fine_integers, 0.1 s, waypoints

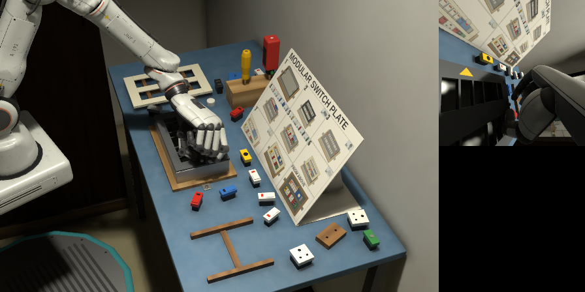R 477 -301 68, -39 -36 -85, 46 -88 16, 13, tips 24 41 154, 25 90 157, 9 61 103, -14 56 90, -30 55 83. Base. Camera -160 -1231 1155, 45 59 -67, 79 -61 -1
47728,-30064,6816,27164,6030,-6899,1335,2369,4083,15395,2484,8967,15654,912,6130,10306,-1407,5621,9037,-3029,5546,8263,0,0,0

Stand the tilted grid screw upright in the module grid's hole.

47713,-30050,6695,27149,5984,-6705,1560,2439,3952,15502,2477,8968,15637,911,6147,10508,-1407,5741,9318,-2984,5551,8344,-1,1,0
